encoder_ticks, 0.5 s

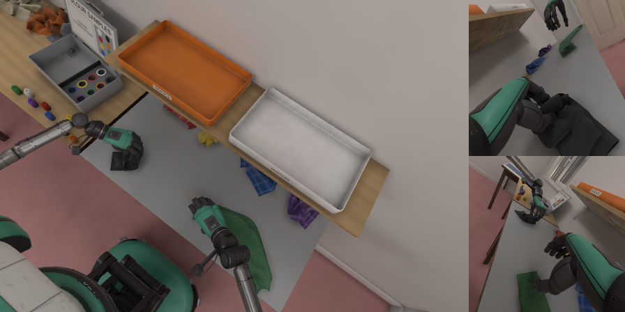R joints 72 68 -81 123 100 -29 -32, 430 -75 123, 12 32 -94, 32 88 34, 60, tips 15 9 124, 21 84 125, 4 85 125, -13 85 122, -28 86 110. L joints 19 61 -20 90 119 -59 -79, 479 284 37, 13 -34 -93, -36 86 -36, 11, tips 15 -31 124, 22 -58 126, 4 -57 126, -12 -51 122, -27 -52 109. Torso joints 224. Base. Camera 322 -179 978, 38 15 -91, 58 -81 11
2865,2825,1131,3442,3185,1720,1680,60,15,9,124,21,84,125,4,85,125,-13,85,122,-28,86,110,2261,2745,1819,3069,3402,1375,1151,11,15,-31,124,22,-58,126,4,-57,126,-12,-51,122,-27,-52,109,224,0,0,2048

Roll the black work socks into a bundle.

2866,2824,1130,3442,3184,1720,1681,60,15,9,124,21,84,125,4,85,125,-13,85,122,-27,86,109,2169,2659,1938,2966,3568,1299,957,7,15,-33,124,21,-55,125,4,-55,125,-12,-50,122,-27,-52,109,224,0,0,2048
